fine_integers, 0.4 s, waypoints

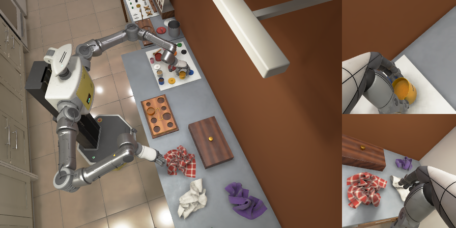R 577 -457 1116, 0 0 -100, 97 -26 0, 104, tips 9 -10 133, 25 112 135, 7 113 135, -11 113 131. L 756 273 903, 0 0 -100, -98 -22 0, 45, tips 14 -20 134, 25 -81 135, 7 -81 135, -11 -43 68. Base. Camera 723 -833 2366, -3 46 -89, 100 1 -3
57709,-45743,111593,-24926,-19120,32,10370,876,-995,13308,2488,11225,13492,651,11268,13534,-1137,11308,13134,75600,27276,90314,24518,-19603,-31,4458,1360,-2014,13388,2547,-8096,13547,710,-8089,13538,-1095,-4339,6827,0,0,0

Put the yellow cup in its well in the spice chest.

57642,-45754,111634,-24929,-19123,28,10370,877,-993,13308,2491,11221,13493,655,11266,13535,-1140,11305,13136,72225,22965,94806,23865,-20076,291,2921,1454,-3586,13099,2443,-7093,13342,696,-7178,13332,-1095,-4444,6324,2,-1,-2
